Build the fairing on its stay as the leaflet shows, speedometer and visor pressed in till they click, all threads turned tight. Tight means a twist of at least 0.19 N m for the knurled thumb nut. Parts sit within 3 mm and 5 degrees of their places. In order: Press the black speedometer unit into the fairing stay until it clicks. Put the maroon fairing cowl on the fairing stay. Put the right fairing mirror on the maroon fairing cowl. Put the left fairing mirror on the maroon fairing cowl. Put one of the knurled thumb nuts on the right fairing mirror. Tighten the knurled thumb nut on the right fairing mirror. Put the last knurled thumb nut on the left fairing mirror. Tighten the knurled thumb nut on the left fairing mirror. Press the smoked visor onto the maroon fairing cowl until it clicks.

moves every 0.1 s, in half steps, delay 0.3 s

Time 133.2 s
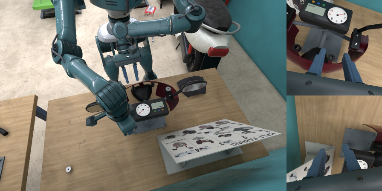C561 R482631283510599491445513582036e428594342 L485633338519577439405499469036e549587384

B513481496
B510485496
B507490497
B503495499
hold
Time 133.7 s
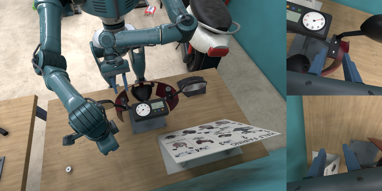C561 R470631271510599491446513583036e418594332 L475633326518577439404499471036e540587371

hold
hold
hold
R497500499500500500514
R486500494499496503500
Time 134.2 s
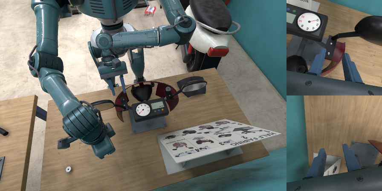C561 R469631270510599491446513583036e416594331 L474633325518577439404499471036e539587370

R470502487497490506500
R449508477494482510500
R434514474491476514500
R428522475489470517500
R430528479487468518500
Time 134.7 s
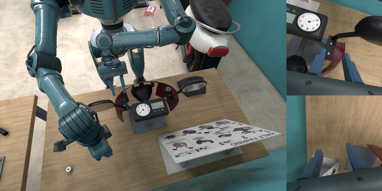C561 R463631267506599489440512579050e413594330 L474633325518577439404499471036e539587370

R433532481486468517500
R435534485487470514500
R437538488485470515500
R440540489484470513500
R442540490483468511500
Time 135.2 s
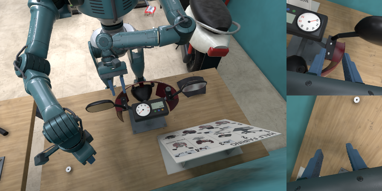C561 R445638262496598479419510558050e400597331 L474633325518577439404499471036e539587370

R445540491483470511500
R446542493483470511500
R447544494482470509500
R451546497481468508500
R452548499480468506500
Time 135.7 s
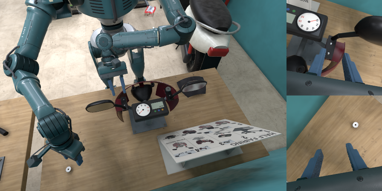C561 R430649259494593463406507532050e384602337 L474633325518577439404499471036e539587370

R454548500480470506500
R454548500480470504500
R456552503480468504500
R458554507479468502500
R464558513479470500500
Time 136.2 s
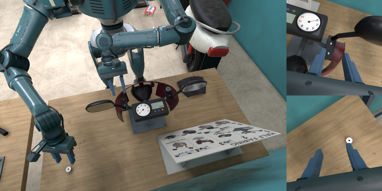C561 R417662258501584446400504504050e369606346 L474633325518577439404499471036e539587370

R466562514481470499500
R476568511484474500500
R488568502486480499500
R500556491492488498500
R504536482
